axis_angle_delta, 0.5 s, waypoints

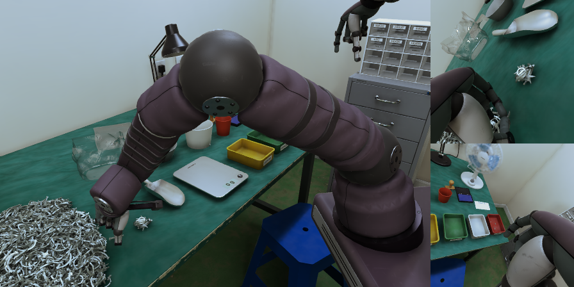R 486 46 422, 0 0 -100, 100 0 0, 80, tips 15 -24 138, 15 108 141, 6 35 80, -9 32 72, -23 31 64. L 207 714 29, -4 17 -98, -98 -21 0, 0, tips 17 -32 122, 17 -47 123, 7 -36 71, -9 -34 63, -22 -33 56. Camera -417 516 620, 88 -8 -47, -9 -100 -1

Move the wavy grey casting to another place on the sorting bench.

right position: -0.4 4.4 -4.7; rotation: -0.02 0.00 1.00 7.1; gripper: 4.7; thumb: 0.0 2.3 0.1; index: 0.0 -2.5 -0.3; middle: 0.0 0.0 0.0; ring: 0.0 0.0 -0.1; little: 0.0 0.0 -0.2
left position: 0.9 -5.2 1.7; rotation: 0.00 -0.01 1.00 2.0; thumb: 0.0 -0.4 -0.2; index: 0.0 0.2 -0.1; middle: 0.0 0.0 0.0; ring: 0.0 0.0 -0.1; little: 0.0 0.0 0.0
